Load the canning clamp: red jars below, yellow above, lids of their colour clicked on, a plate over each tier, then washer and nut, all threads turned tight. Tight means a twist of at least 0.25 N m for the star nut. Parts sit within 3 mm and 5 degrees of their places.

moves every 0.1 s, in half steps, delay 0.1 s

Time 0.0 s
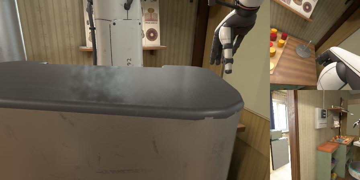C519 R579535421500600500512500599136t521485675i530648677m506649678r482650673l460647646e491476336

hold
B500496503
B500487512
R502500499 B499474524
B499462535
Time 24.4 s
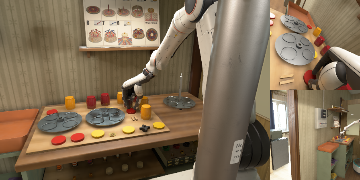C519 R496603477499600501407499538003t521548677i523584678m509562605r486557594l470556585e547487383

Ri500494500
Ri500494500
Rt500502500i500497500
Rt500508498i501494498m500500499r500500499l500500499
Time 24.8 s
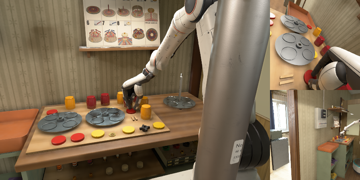C519 R496603477499600501407499538001t521547677i523577679m509562605r486557594l470556585e547487383

Rt501515496i502488495m500500496r500500496l501500496
Rt502519494i503483493m500499495
Rt501513496i502489495m500500495r500500496l501501496
Rt501504499i501497499m500500495r500500496l501501496
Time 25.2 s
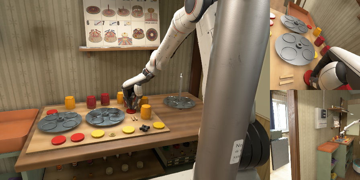C519 R496603477499600501407499537000t521555675i524571677m509561601r486557591l470556581e547487383

Rt500499500i500502501m500500496r500500496
Rt500499500i500502501m500500496r500501496l500501497
Rt500499500m500501497r500501497l500501497
Rt500503499i500497499m500501499r500502498l500500499
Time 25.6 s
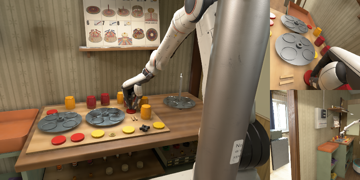C519 R496604477499600501407499537000t521553675i524573678m509562596r486557586l470557577e547487383

Rt501510497i501490496
Rt502516495i503485494m500500498r500502498l500501499
Rt501512496i502489495m500500496r500501496l500501497
R503504497t501503499i501497499
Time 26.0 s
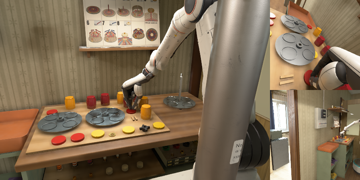C519 R496604477499600500407499537000t521555675i524571677m509563595r486559584l469557576e547487383

Rt500497500i499502500m500501496r499501496l500501497
R503500497m500501500r499501500l501500500
R503494497i500502500m500500503r500500503l501499502
R502480499t500503500i500498500m500499505r500499505l501499504
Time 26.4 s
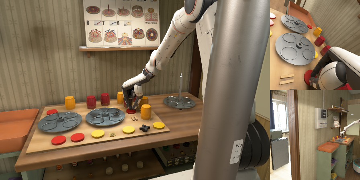C519 R496604477499600500407500537000t521553675i524573677m509563590r486560580l469559573e547487383

R503464500500502500500t501510497i501491497r500500503
R505440503t502515495i502485494m500500499r500501499l500501500
R509424508500504500500t500496502i499504502m500499511r500498509l501498508
R517422520500508500500t500498502i500504502
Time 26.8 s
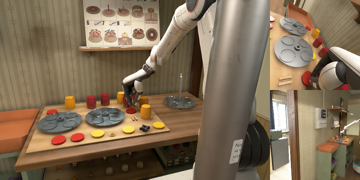C519 R497594478499600500408499538000t521556675i524571677m509563594r486560584l469558576e548484378

R526430533500512500500
R540454552497518500500t500503500
R552474566497524500500t500504500
R557484575500526500500t500504500i500499500
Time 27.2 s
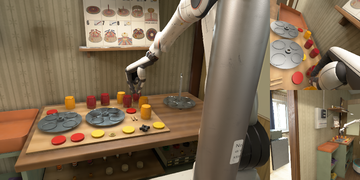C519 R503582487499600499413500549000t521555676i524575679m509561605r486557593l470556584e550485381

R557486575503526500500t500504500
R556488573502526499500t501505498i501492498m500500499r500500499l500500499
R550490563502524499500t501513495i502484494m500500496r500500496l500500496
R536492548503518500500t501514495i502484494m500499495r500500496l501501496
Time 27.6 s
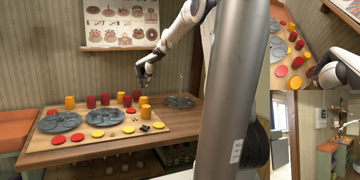C519 R516579503499600498424501564000t521557676i524574679m509561605r486557593l470556584e552489388

R523492530503512500500t501506498i501494498m500500495r500500496l502501496
R512496514t501502499i501498499m500500495r500500496l501501496
Rm500500495r500501496
Rt500502499i500498499m500501496l500501498
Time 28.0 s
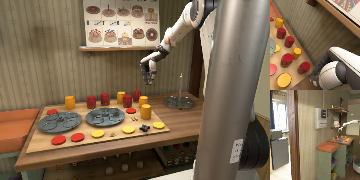C519 R520578509499600499429500570000t521557676i524574678m509561598r486557587l470557578e553490390

R502498499502500499500m500501499r499502499
R502498499
R497500497l501500501
R484502488500502500500t501497500i500503501m500500503r500500502l501499502
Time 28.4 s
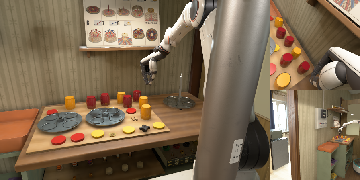C519 R520578509499600499429500570000t521556676i524574678m509562596r486559585l470558577e553490390

R466504476500504500500t500487500i498514501m500500507r500498504l500499502
R440506462502506499500t500481500i497524501m499500508r500498505l500500504
R421512449502508499500i498518499m499500506r500498505l500500504
R412514439500508500500m500500503r500500503
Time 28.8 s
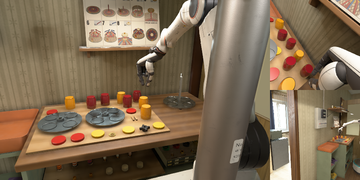C519 R513579505499600499431500572009t521545676i522587679m509562602r486557589l469557580e550488386

R412514433500510500500r500500503l500499502
R417512432501510502500i500501500r500501502
R416514428501508502500l501499501
R419514425500508500500l501499501
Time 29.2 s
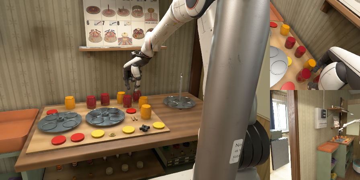C519 R492583489500600500437500578021t521537676i522596678m509562605r486557594l469556583e545482373

R422514422500510500500t501501500
R428514420500510500500t500501501
R429516416500510500500
R435514416498510501500
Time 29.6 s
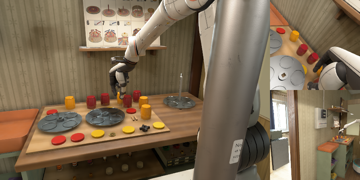C519 R475587472501600500443500582021t521537676i522596678m509562605r486557594l470555584e542480364

R437514412498510501500
R438514408498510501500
R441516405498510501500
R446516404500510500500
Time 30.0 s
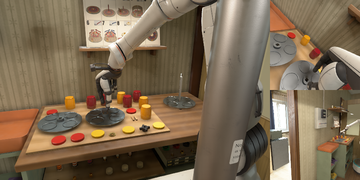C519 R461591453501600500449500586021t521538677i522596678m509562605r486557594l470555584e541478357

R450516403500510500500
R454514402498510501500
R459516401498510501500
R463516402498510501500
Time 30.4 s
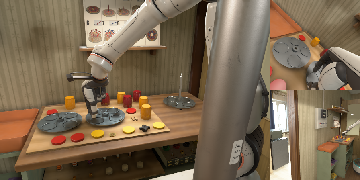C519 R450595432501600501456500590021t521538677i522596678m509562605r486557594l470555584e541478351

R468514409497508500500
R476510430497506500500
R486508454497504500500
R497506479
